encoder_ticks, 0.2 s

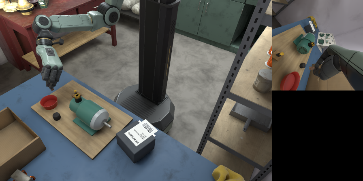R joints 10 24 80 46 -80 -103, 725 43 162, 52 6 -85, 7 99 11, 0, tips 20 44 148, 22 66 150, 8 52 82, -13 49 73. Torso joints 789. Base. Camera 976 764 771, -54 -47 -70, -66 75 0
2161,2325,2953,2576,1142,873,0,20,44,148,22,66,150,8,52,82,-13,49,73,789,0,0,2048

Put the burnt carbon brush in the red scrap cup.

2185,2361,2836,2575,1176,861,0,20,46,147,22,62,149,8,52,82,-13,50,72,789,0,0,2048
